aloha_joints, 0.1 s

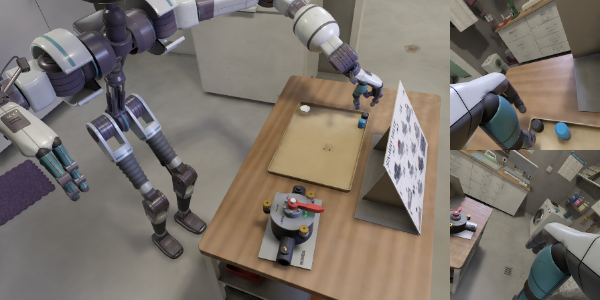R joints 104 94 -43 126 -88 88 -146, 496 -455 1293, 0 0 -100, 100 0 0, 119, tips 21 -14 152, 30 130 154, 6 130 155. L joints 112 71 -108 91 49 -62 88, 743 613 871, 0 -2 -100, -64 -77 1, 25, tips 21 -27 153, 22 -90 155, 9 -54 93. Torso joints 464. Base. Camera 1124 -569 1795, -52 49 -69, 76 64 -12
[1.955, 1.240, -1.878, 1.593, 0.861, -1.085, 1.535, 0.21, 0.021, -0.027, 0.153, 0.022, -0.090, 0.155, 0.009, -0.054, 0.093, 1.812, 1.642, -0.745, 2.206, -1.535, 1.530, -2.555, 1.00, 0.021, -0.014, 0.152, 0.030, 0.130, 0.154, 0.006, 0.130, 0.155, 0.464, 0.000, 0.000, 0.000]

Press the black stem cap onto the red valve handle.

[1.955, 1.239, -1.879, 1.595, 0.857, -1.091, 1.536, 0.20, 0.022, -0.026, 0.153, 0.022, -0.089, 0.155, 0.009, -0.054, 0.093, 1.812, 1.643, -0.745, 2.206, -1.534, 1.530, -2.555, 1.00, 0.021, -0.014, 0.152, 0.030, 0.130, 0.154, 0.006, 0.130, 0.155, 0.464, 0.000, 0.000, 0.000]
